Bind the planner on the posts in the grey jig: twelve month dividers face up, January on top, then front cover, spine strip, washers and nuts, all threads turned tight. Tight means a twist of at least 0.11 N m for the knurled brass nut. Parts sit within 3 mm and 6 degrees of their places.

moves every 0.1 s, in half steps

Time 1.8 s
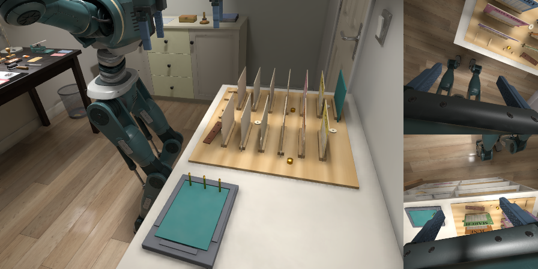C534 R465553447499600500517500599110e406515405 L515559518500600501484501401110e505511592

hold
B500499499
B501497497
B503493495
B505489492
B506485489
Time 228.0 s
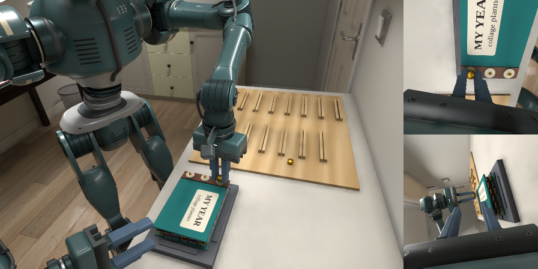C534 R473604327577515563492599487040e387554337 L507614370500600500415500552015e523538440

L503504501500516500500
L503504501500536500500
L503504501500570500500
L503504501500598500500
L503504501500614500500
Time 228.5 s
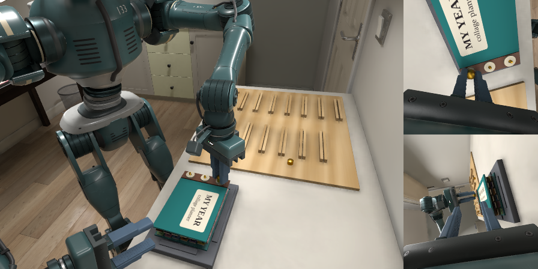C534 R473604327577515563492599487040e387554337 L507614370500600500438500578015e523539440

L503504501500616500500
L503504501499616498500
L503504501499616498500
L503504501500618500500
L503504501500616500500e500502500
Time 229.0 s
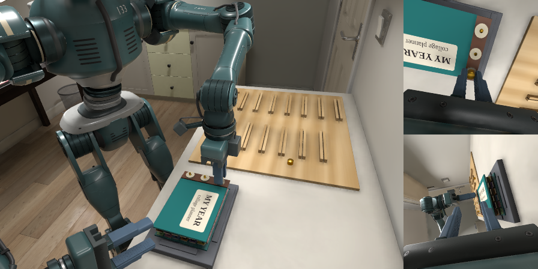C534 R473604327577515563492599487040e387554337 L507614370500600500545500589015e524541441

L503504501499616498500
L503504501499616498500
L503504501500618500500
L504504500499618498500
L504504500499616498500
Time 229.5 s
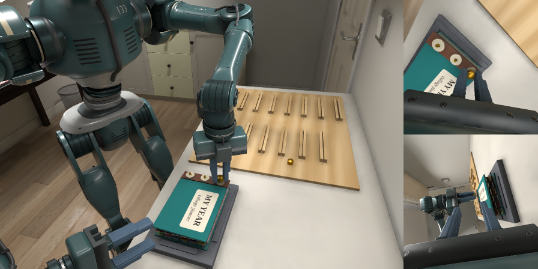C534 R473604327577515563492599487040e387554337 L506614370499600500599500516015e524542441

L504504500499616498500
L504504500499618498500
L505504502499618498500
L505504502497618499500
L504504500497616499500
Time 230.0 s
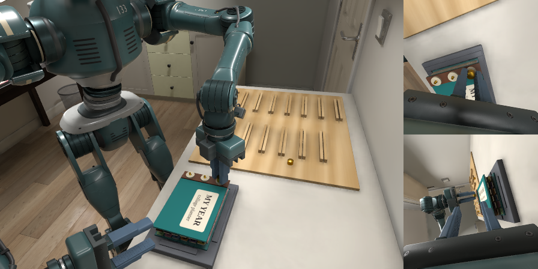C534 R473604327577515563492599487040e387554337 L506614370500600500564501423015e524543441

L504504500499616498500
L504504500499616498500
L504504500499618498500e501496502
L504504500499616498500
L504504500499618498500
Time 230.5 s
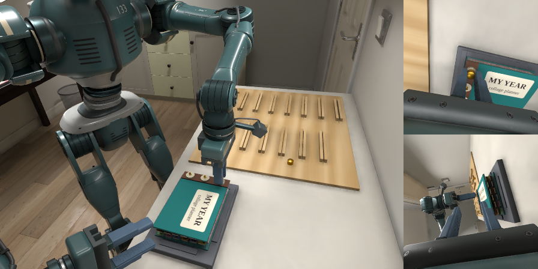C534 R473604327577515563492599487040e387554337 L506614370500600500466500406015e524543441

L504504500500618500500
L504504500498618501500
L504504500498614501500
L504504500497594499500
L504504500499572498500
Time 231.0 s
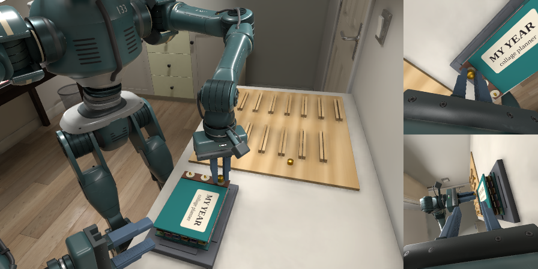C534 R473604327577515563492599487040e387554337 L507614370500600500401500487015e524544441

L503504501499540498500
L503504501500516500500
hold
hold
L503504501500484500510
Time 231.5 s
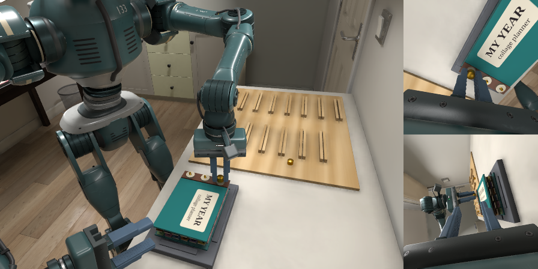C534 R473604327577515563492599487040e387554337 L507614370500600500400500504015e524544441

L503504501500464500507
L502500499500430500500
L500498500500402500500
L499498498500388500500
L500500500500386500500
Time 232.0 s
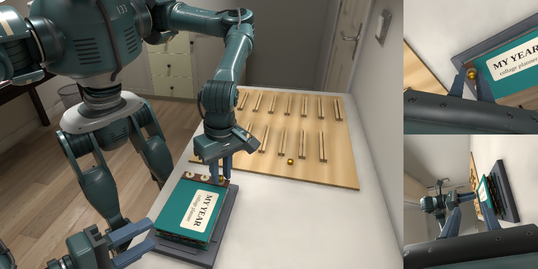C534 R473604327576515563492599487040e387554337 L507614370500600500419500442022e524544441

L500500500500386500500e500492500
L500500500500386500500
L499500498501384502500
L500500500501386502500
L500500500500386500500
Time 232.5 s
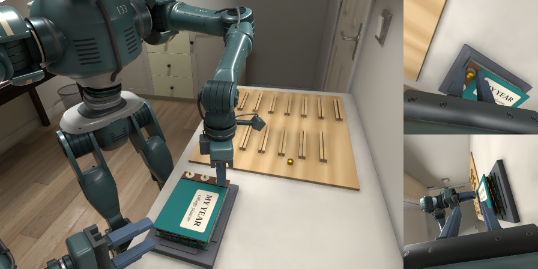C534 R473604327577515563492599487040e387554337 L507614370500600500509500400022e524543441

L500498500500386500500
L500498500500384500500
L500500500500384500500
L500500500500384500500e499490498
L500500500501386502500
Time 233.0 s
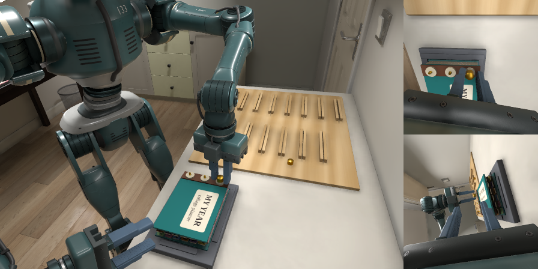C534 R473604327577515563492599487040e387554337 L507614370500600500590500457022e524542441

L500498500501384502500
L500500500500384500500
L500500500500386500500
L500500500500384500500
L500500500500386500500
